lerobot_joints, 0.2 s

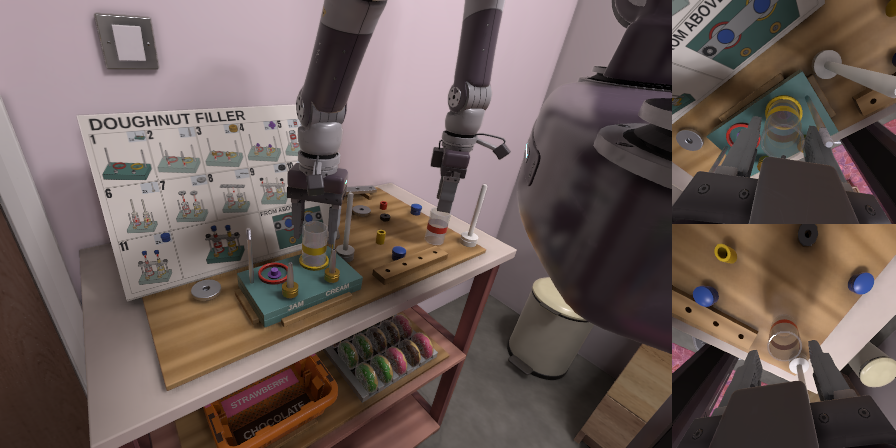R joints 39 54 19 113 2 -7 -58, 287 -376 119, 0 0 -100, 29 -96 0, 58. L joints -36 62 31 53 0 33 -34, 446 -91 111, 0 0 -100, -94 -34 0, 54. Torso joints 889. Base. Camera 148 371 438, 42 -76 -49, -85 -52 7
{"right_j1.pos": 39.4, "right_j2.pos": 54.3, "right_j3.pos": 19.4, "right_j4.pos": 113.5, "right_j5.pos": 1.6, "right_j6.pos": -7.3, "right_j7.pos": -57.9, "right_grip.pos": 62, "left_j1.pos": -35.9, "left_j2.pos": 62.2, "left_j3.pos": 31.3, "left_j4.pos": 53.1, "left_j5.pos": -0.1, "left_j6.pos": 33.4, "left_j7.pos": -34.1, "left_grip.pos": 58, "t1.pos": 889.1, "forward.pos": 0.0, "left.pos": 0.0, "turn_left.pos": 0.0}

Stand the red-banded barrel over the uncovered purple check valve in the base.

{"right_j1.pos": 39.4, "right_j2.pos": 58.5, "right_j3.pos": 19.9, "right_j4.pos": 109.8, "right_j5.pos": 1.4, "right_j6.pos": -8.4, "right_j7.pos": -57.8, "right_grip.pos": 62, "left_j1.pos": -35.9, "left_j2.pos": 59.7, "left_j3.pos": 31.7, "left_j4.pos": 54.7, "left_j5.pos": -0.1, "left_j6.pos": 33.8, "left_j7.pos": -34.1, "left_grip.pos": 58, "t1.pos": 889.1, "forward.pos": -0.2, "left.pos": 0.1, "turn_left.pos": 0.0}
